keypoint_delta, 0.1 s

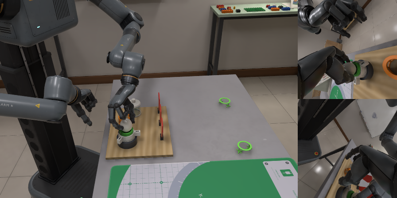R -236 559 756, 34 94 7, -8 -5 100, 44, tips 17 5 123, 27 87 125, 6 44 75, -13 40 66. L -105 574 719, 26 90 -36, 75 5 66, 39, tips 17 -18 124, 26 -74 124, 6 -73 124, -13 -42 59. Camera 1426, -2 55 83, 100 4 0

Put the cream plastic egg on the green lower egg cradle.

R500500500t500500500i501500500m500500500r500500500 L500505500489500490512501510t501494499i500504499m500501500r500501501
